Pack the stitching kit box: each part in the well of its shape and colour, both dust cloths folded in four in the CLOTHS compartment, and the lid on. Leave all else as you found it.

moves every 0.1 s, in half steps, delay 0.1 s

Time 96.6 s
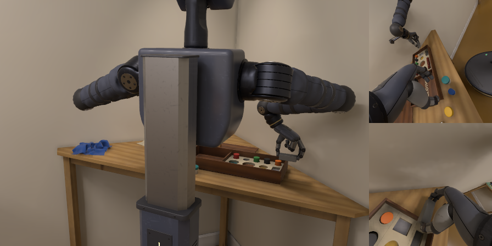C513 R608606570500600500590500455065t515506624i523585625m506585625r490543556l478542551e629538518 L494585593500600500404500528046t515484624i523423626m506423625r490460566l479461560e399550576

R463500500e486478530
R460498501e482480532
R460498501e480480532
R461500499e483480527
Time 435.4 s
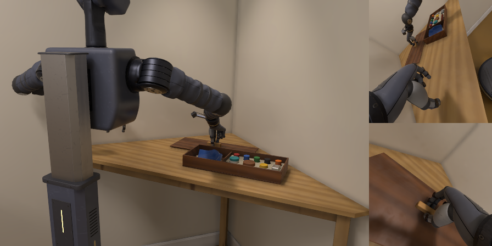C513 R542625670500600500544500590014t515531625i524560626m507560625r490540566l479539559e535553571 L414601645500600500400500493040t515491625i515416625m507457574r490460566l479461560e314543624

Rt500501500i500499500m500499500
Rt501514496i499494498m499495497r500500499l500500499
Rt503528489i498488495m499489494r500500497l500500498
Rt504535483i497483493m499484492l501500497
Rr500500497
Rt504534484i497482493m499483492r500500497l501501497
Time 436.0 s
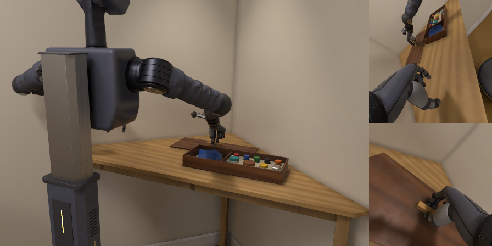C513 R542626670500600500544500590010t515534624i524559625m507559625r490540563l479539556e535553571 L414601645500600500400500493040t515491625i515416625m507457574r490460566l479461560e314543624

hold
Rr500500497l500500498
Rr500501497l500500498
hold
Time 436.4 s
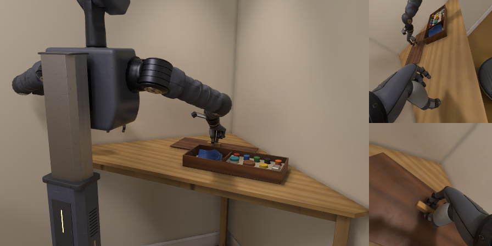C513 R542625670500600500545500589010t516534624i526558625m509558625r490540559l479540554e536553571 L414601645500600500400500493040t515491625i515416625m507457574r490460566l479461560e314543624

hold
R498496499t504534483r500501498l500501498
R498492499
R498484499
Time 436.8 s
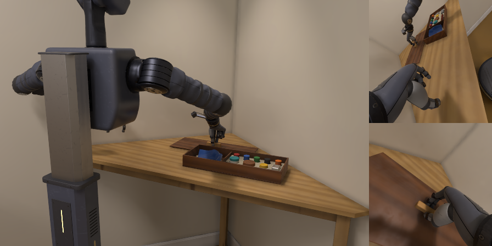C513 R541625670500600500545500590010t517534624i526558625m510558625r490541557l478541551e536553571 L414601645500600500400500493040t515491625i515416625m507457574r490460566l479461560e314543624

R498474499i495483492r500501499l500501499
R498468499
R497464498
R498464496
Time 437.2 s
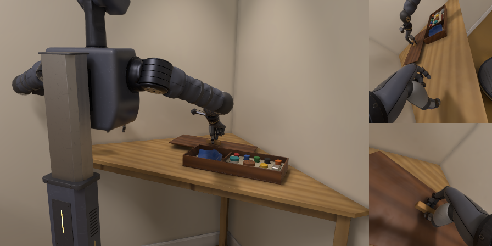C513 R541621670500600500544500590010t516534624i525558625m510559625r490542556l478541551e537552570 L414601645500600500400500493040t515491625i515416625m507457574r490460566l479461560e314543624

R498466496m495483490r499501500e512480497
R498468496
R498468496
R496468495t506534484m503484492
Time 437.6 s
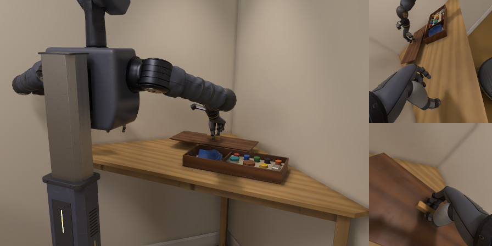C513 R541614669500600500544500590010t516534624i525559625m501557624r489543556l478542551e540548569 L414601645500600500400500493040t515491625i515416625m507457574r490460566l479461560e314543624

R498466496
R495466497
R496468495t500534483i495481492m499487493
R498472496
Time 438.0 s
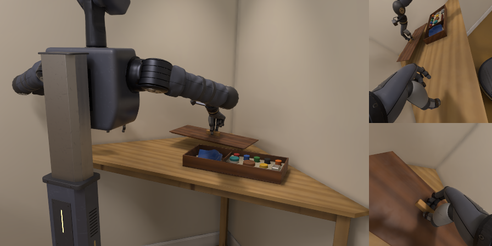C513 R540607669500600500544500590010t519534624i524559625m507557624r489543556l478542551e542545567 L414601645500600500400500493040t515491625i515416625m507457574r490460566l479461560e314543624

R501474496
R498480496
R498486499
R498492499
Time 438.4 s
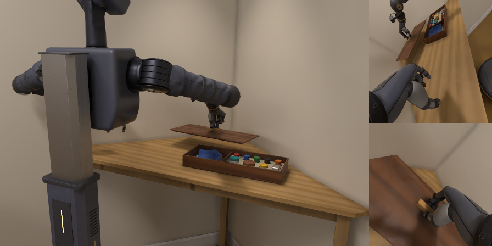C513 R540604668500600500544500590009t518534624i521560625m506557624r489543556l478542551e543544567 L414601645500600500400500493040t515491625i515416625m507457574r490460566l479461560e314543624

Rt500533484
hold
hold
hold
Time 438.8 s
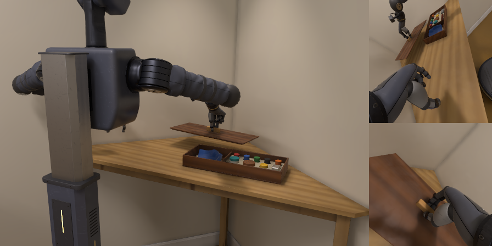C513 R540604668500600500544500590009t518534624i521560625m506557624r489543556l478542551e543544567 L414601645500600500400500493040t515491625i515416625m507457574r490460566l479461560e314543624

Rt499533484
hold
R498494499
hold
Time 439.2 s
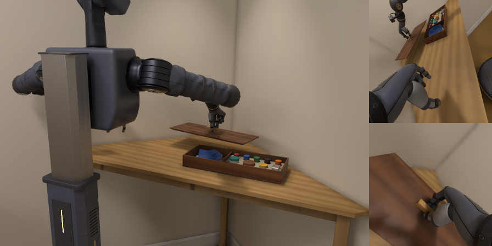C513 R540604668500600500544500590010t517534624i521560625m506557624r489543556l478542551e543544567 L414601645500600500400500493040t515491625i515416625m507457574r490460566l479461560e314543624

Rt498533484
hold
R498496499
hold
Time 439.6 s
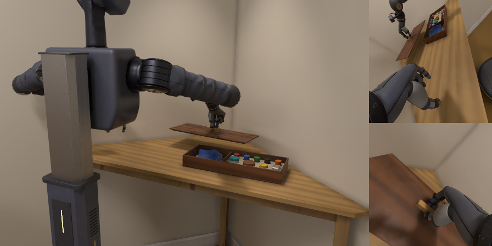C513 R540603668500600500544500590010t516534624i521559625m506558625r489543556l478542551e543544567 L414601645500600500400500493040t515491625i515416625m507457574r490460566l479461560e314543624

R499496494
R501496488
R506496477
R509494470501498498500i499482492m499483492
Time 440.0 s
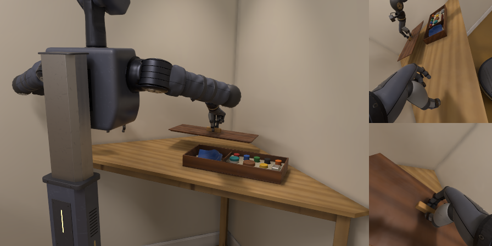C513 R540603666500600500544500590010t513535624i521559625m506560625r489543556l478542551e543544566 L414601645500600500400500493040t515491625i515416625m507457574r490460566l479461560e314543624

R511494464
R511494461500498500500e521490464
R510496458500498500500e521488464
R510496458500498500500
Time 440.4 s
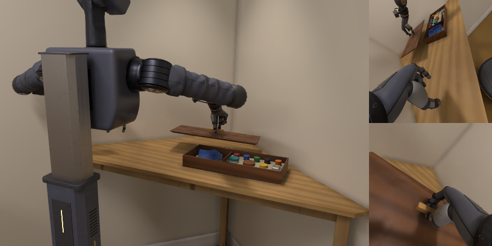C513 R543603658501600501543499590010t512535623i523558625m507560626r489543556l478542551e548543558 L414601645500600500400500493040t515491625i515416625m507457574r490460566l479461560e314542624

R511496457500496500500t504532485i498484493m498481490
R513496458
R513496458500498500500
R511496457501498498500t507533485i496485494
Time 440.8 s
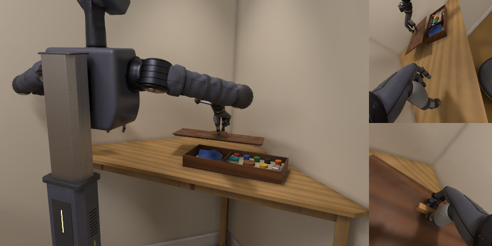C513 R545603649501600501541499591010t510534624i525557625m502560625r489543556l478542551e552542549 L414601645500600500400500493040t515491625i515416625m507457574r490460566l479461560e314543624

R510494458
R510496458500498500500
R510496458500496500500
R511496457t508533484i497483492m504483491
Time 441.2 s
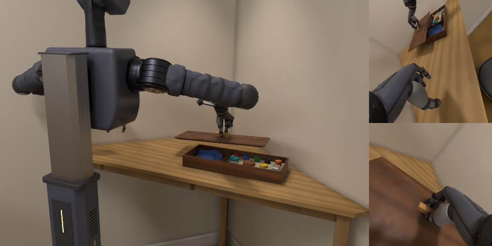C513 R548603639502600502539498592010t511534624i524558625m501559625r489543556l478542551e555540537 L414601645500600500400500493040t515491625i515416625m507457574r490460566l479461560e314543624

R513496458500498500500
R510496458500498500500
R510496458500498500500
R512494459498496499500
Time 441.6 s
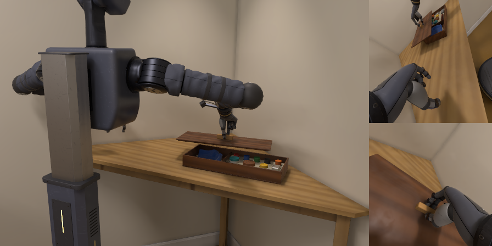C513 R551603629502600502538497593010t513534624i525557625m505559625r489543556l478542551e556538528 L414601645500600500400500493040t515491625i515416625m507457574r490460566l479461560e314543624

R512494459
R510496458501498498500
R511498457
R511496457500498500500
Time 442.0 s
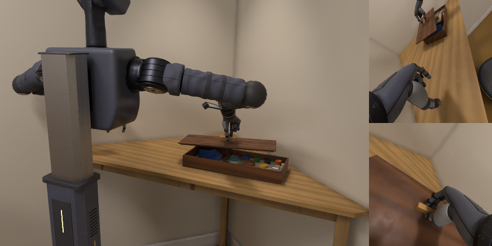C513 R553603620503600502536497593010t513534624i525557625m506559625r489543556l478542551e557535519 L414601645500600500400500493040t515491625i515416625m507457574r490460566l479461560e314543624

R511496457500496500500t507534484
R510496458
R512496459500498500500
R511498461500498500500
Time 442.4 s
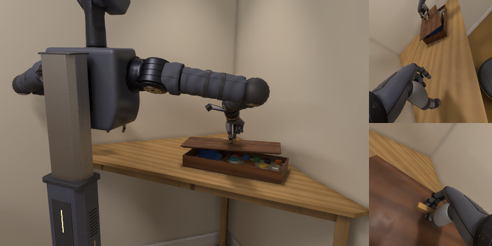C513 R556603611503600503534496594010t513533624i525557625m506559625r489543556l478542551e556531510 L414601645500600500400500493040t515491625i515416625m507457574r490460566l479461560e314543624

R511504461500498500500t508534483i495483492
R508508464
R507512470
R505516476
